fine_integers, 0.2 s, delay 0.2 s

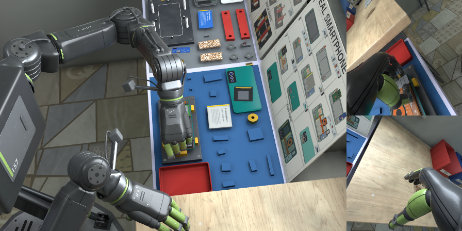R 491 -155 175, 0 0 -100, 100 0 0, 96, tips 15 -12 123, 21 106 124, 4 106 125, -13 107 122, -28 104 102. L 449 130 22, -1 3 -100, -27 96 3, 12, tips 18 -27 106, 18 -66 107, 7 -43 74, -10 -40 67, -22 -39 59. Base. Camera 740 -680 1264, -20 58 -79, 97 20 -9
49106,-15467,17482,22208,22191,-47,9600,1494,-1203,12306,2112,10564,12424,394,10632,12533,-1255,10668,12163,-2815,10436,10223,44876,13003,2247,4276,-31096,-518,1214,1790,-2747,10588,1752,-6594,10744,654,-4329,7429,-1009,-4013,6656,-2157,-3925,5924,0,0,0

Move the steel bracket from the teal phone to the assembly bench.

49119,-15502,17464,22199,22181,-50,9600,1492,-1200,12307,2112,10562,12425,393,10631,12533,-1256,10666,12164,-2816,10434,10224,44852,13047,2000,4288,-31087,-521,512,1723,-3189,10659,1752,-6094,10744,654,-4331,7442,-1014,-4016,6673,-2110,-3941,5887,4,14,0
